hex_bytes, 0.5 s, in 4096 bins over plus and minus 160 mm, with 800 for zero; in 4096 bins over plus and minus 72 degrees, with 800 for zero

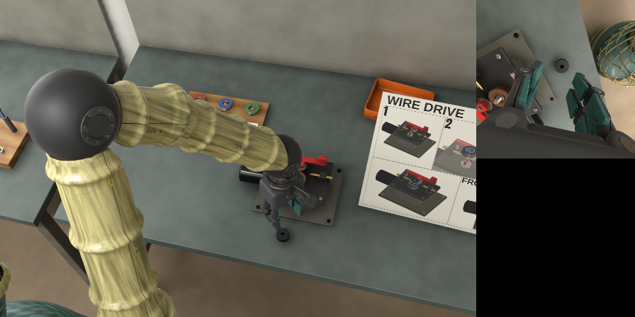R -3 1129 597, 1 100 0, -83 1 -56, 51. Base. Camera 2084, -8 83 55, 100 10 0

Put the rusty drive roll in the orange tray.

5984D97627FE802C6A8C7800800800
